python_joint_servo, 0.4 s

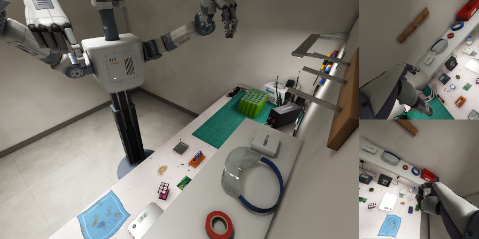R joints 154 38 -123 81 114 -80 35, 552 -238 1518, 0 0 -100, 100 0 0, 0, tips 33 78 94, 28 110 122, 5 40 64, -10 38 59, -22 37 55. L joints 124 41 -73 76 -96 104 -145, 563 257 1525, 0 0 -100, -100 0 0, 96, tips 15 12 123, 24 -105 124, 6 -106 125, -10 -40 69, -22 -38 65. Torso joints 843. Base. Camera 1070 -260 1670, -65 44 -62, 56 83 -1
right.servo_j([2.692, 0.655, -2.139, 1.408, 1.988, -1.388, 0.607])
right.gripper.move(0.000)
right.move_thumb(0.033, 0.078, 0.094)
right.move_index(0.028, 0.110, 0.122)
right.move_middle(0.005, 0.040, 0.064)
right.move_ring(-0.010, 0.038, 0.059)
right.move_little(-0.022, 0.037, 0.055)
left.servo_j([2.164, 0.711, -1.274, 1.334, -1.674, 1.815, -2.536])
left.gripper.move(0.096)
left.move_thumb(0.015, 0.012, 0.123)
left.move_index(0.024, -0.105, 0.124)
left.move_middle(0.006, -0.106, 0.125)
left.move_ring(-0.010, -0.040, 0.069)
left.move_little(-0.022, -0.038, 0.065)
torso.move(0.843)
base.move(0.000, 0.000, 0.000)

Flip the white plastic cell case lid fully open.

right.servo_j([2.655, 0.648, -2.105, 1.435, 1.939, -1.359, 0.613])
left.servo_j([2.138, 0.717, -1.277, 1.337, -1.688, 1.777, -2.525])
left.move_ring(-0.010, -0.041, 0.067)
left.move_little(-0.021, -0.039, 0.060)
